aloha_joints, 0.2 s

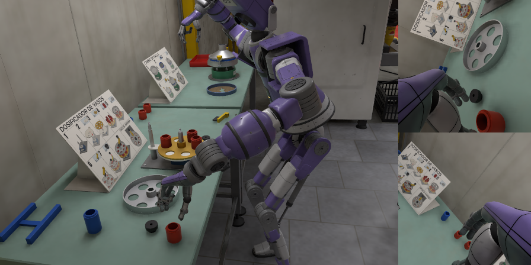R joints 148 90 -70 130 -80 102 -139, 327 -330 423, 0 0 -100, 100 -1 0, 46, tips 15 16 124, 23 77 126, 7 77 125, -10 41 66. L joints 102 84 -99 77 127 -33 -85, 500 534 98, 30 28 -91, -68 73 0, 51, tips 14 -14 125, 23 -79 125, 6 -80 126, -10 -40 66. Torso joints 440. Base. Camera 476 1312 713, -8 -90 -43, -99 13 -8
[1.777, 1.474, -1.723, 1.349, 2.222, -0.573, -1.491, 0.53, 0.014, -0.014, 0.125, 0.023, -0.079, 0.125, 0.006, -0.080, 0.126, -0.010, -0.040, 0.066, 2.588, 1.579, -1.226, 2.270, -1.395, 1.788, -2.428, 0.48, 0.015, 0.016, 0.124, 0.023, 0.077, 0.126, 0.007, 0.077, 0.125, -0.010, 0.041, 0.066, 0.440, 0.000, 0.000, 0.000]

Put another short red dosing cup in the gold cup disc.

[1.765, 1.466, -1.724, 1.340, 2.240, -0.565, -1.509, 0.54, 0.015, -0.013, 0.125, 0.023, -0.081, 0.125, 0.006, -0.082, 0.126, -0.010, -0.040, 0.065, 2.588, 1.579, -1.226, 2.270, -1.395, 1.788, -2.428, 0.48, 0.015, 0.016, 0.124, 0.023, 0.077, 0.126, 0.007, 0.077, 0.125, -0.010, 0.041, 0.066, 0.440, 0.000, 0.000, 0.000]
